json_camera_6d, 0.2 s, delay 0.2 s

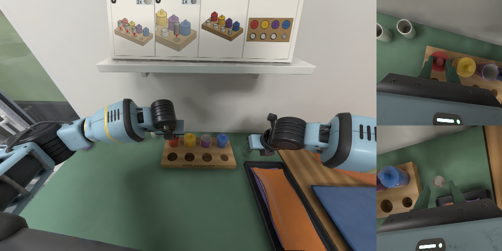R 273 94 534, 1 34 94, 100 2 -2, 46. L -70 41 566, 1 34 94, 100 2 -2, 30. Base. Head 8 42. Camera 507, 0 -74 -67
{"right": {"position": [0.273, 0.094, 0.534], "rotation": [0.022, -0.939, 0.344, 1.000, 0.017, -0.019], "gripper": 0.046}, "left": {"position": [-0.070, 0.041, 0.566], "rotation": [0.021, -0.939, 0.344, 1.000, 0.016, -0.019], "gripper": 0.030}, "base": [0.000, 0.000, 0.000], "head": [0.140, 0.733]}

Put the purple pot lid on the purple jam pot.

{"right": {"position": [0.273, 0.093, 0.534], "rotation": [0.023, -0.938, 0.345, 1.000, 0.017, -0.020], "gripper": 0.046}, "left": {"position": [-0.073, 0.032, 0.541], "rotation": [0.018, -0.938, 0.346, 1.000, 0.013, -0.017], "gripper": 0.033}, "base": [0.000, 0.000, 0.000], "head": [0.141, 0.734]}
